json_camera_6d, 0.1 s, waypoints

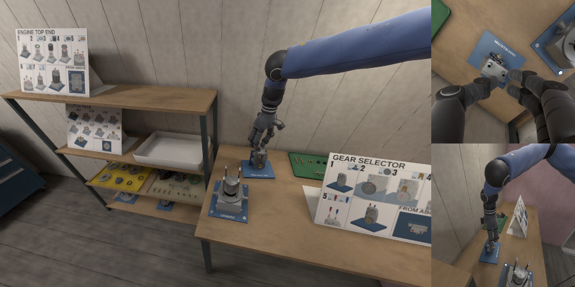R 217 7 702, -1 79 62, -87 30 -40, 14, tips 0 -19 176, 15 18 179, -15 17 178. Base. Camera 1452, 0 -79 -62
{"arm": {"position": [0.217, 0.007, 0.702], "rotation": [0.500, 0.535, -0.681, -0.866, 0.304, -0.397], "gripper": 0.014, "thumb": [0.000, -0.019, 0.176], "index": [0.015, 0.018, 0.179], "middle": [-0.015, 0.017, 0.178]}, "base": [0.000, 0.000, 0.000]}

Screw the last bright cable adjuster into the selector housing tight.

{"arm": {"position": [0.216, 0.007, 0.701], "rotation": [0.696, 0.443, -0.565, -0.718, 0.423, -0.553], "gripper": 0.013, "thumb": [0.000, -0.019, 0.176], "index": [0.015, 0.018, 0.178], "middle": [-0.015, 0.016, 0.178]}, "base": [0.000, 0.000, 0.000]}
